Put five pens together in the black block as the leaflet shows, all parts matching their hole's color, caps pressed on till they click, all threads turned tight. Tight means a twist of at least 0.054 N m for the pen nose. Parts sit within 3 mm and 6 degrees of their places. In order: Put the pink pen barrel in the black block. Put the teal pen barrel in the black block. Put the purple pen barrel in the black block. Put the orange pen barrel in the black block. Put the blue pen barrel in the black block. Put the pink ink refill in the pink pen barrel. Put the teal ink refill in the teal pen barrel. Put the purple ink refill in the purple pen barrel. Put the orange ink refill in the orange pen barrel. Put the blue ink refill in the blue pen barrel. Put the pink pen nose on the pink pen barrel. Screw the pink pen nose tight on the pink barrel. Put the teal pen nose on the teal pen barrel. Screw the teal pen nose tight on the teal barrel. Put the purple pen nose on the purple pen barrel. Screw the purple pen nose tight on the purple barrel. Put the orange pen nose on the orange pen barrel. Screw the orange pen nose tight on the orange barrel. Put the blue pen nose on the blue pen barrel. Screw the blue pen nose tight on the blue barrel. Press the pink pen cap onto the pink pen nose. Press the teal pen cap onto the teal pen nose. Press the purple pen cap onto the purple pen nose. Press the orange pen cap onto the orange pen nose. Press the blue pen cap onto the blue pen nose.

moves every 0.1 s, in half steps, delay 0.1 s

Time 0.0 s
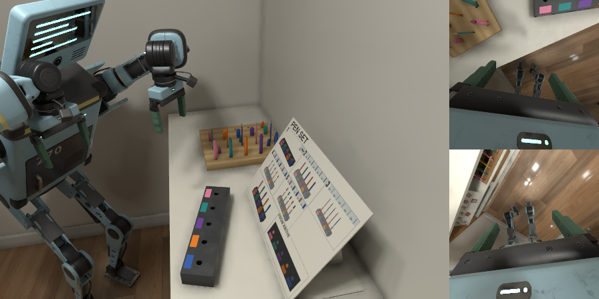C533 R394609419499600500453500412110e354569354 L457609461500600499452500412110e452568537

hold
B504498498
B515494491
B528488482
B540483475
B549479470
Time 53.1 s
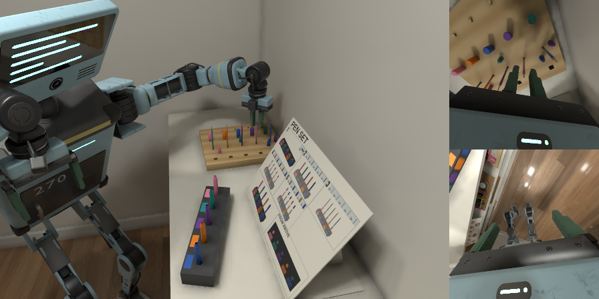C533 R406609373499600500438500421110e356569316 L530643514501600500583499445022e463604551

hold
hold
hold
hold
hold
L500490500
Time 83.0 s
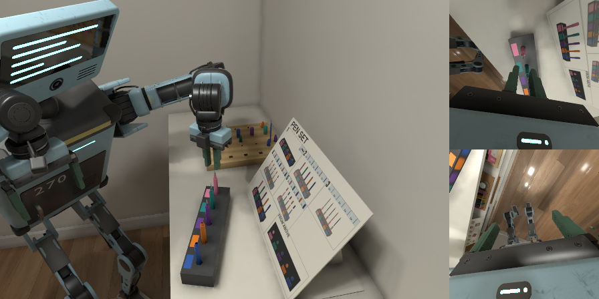C533 R406609373499600500438500421110e356570316 L490629435501600499584499445022e488591511

L514500600
L514500600
L514502600
L515500602
L514500600
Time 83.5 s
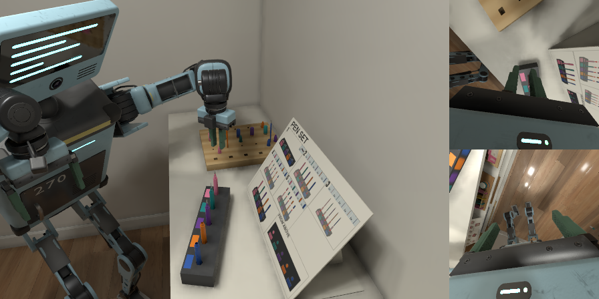C533 R406609373499600500438500421110e356570316 L493629463501600499584499445022e477597535

L514500600
L516500599
L516500599
L514502600
L514502600500500500500
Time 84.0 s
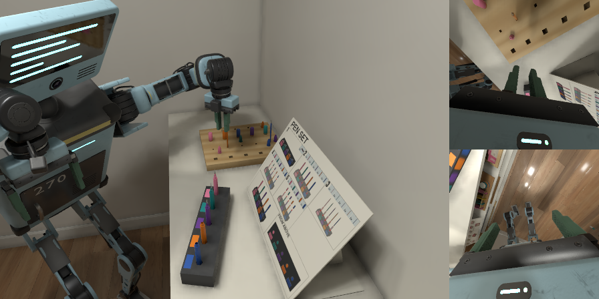C533 R406609373499600500438500421110e356569316 L497630490501600499584499445022e461605552

L514506597
L513512588
Re500500500 L510522559e457500525
L504530527e470490516
L501522509
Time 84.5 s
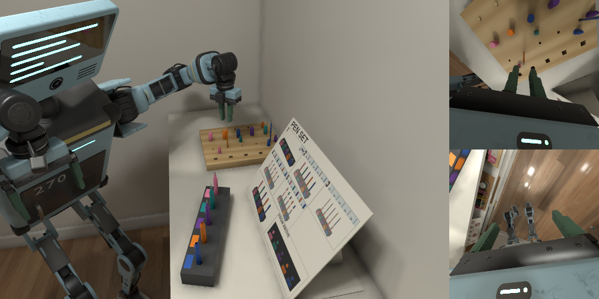C533 R406609373499600500438500421110e356569316 L500634509501600499584499445022e448607561

hold
hold
hold
L500516497
L500534497e489488505
L500538500
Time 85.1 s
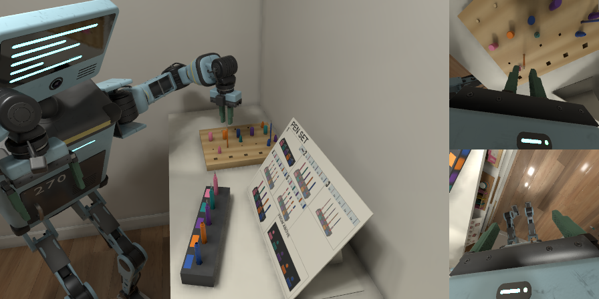C533 R406609373499600500438500421110e356569316 L500638509501600499584499445022e447606561

L500532500
L499520498
L500506500
hold
L500500500500500500478
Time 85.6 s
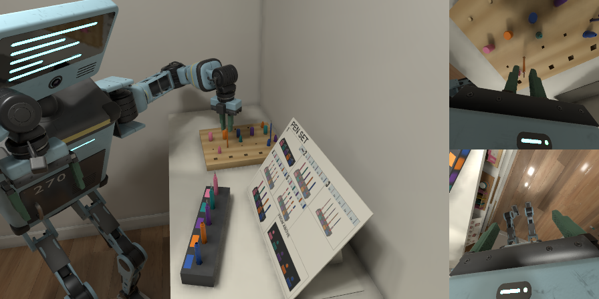C533 R406609373499600500438500421110e356569316 L500643509501600499584499445022e445605562

hold
hold
hold
hold
hold
L500490500
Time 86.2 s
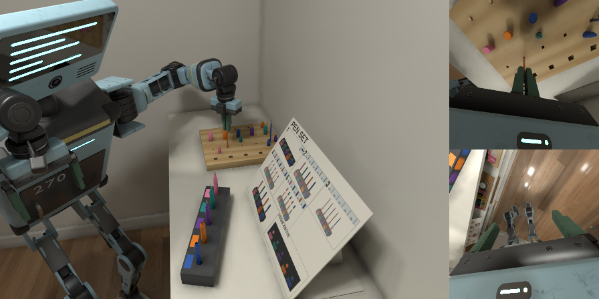C533 R406609373499600500438500421110e356569316 L500643509501600499584499445004e445605562

L500478500
L500470500
L499464496
L494452477
L488444452
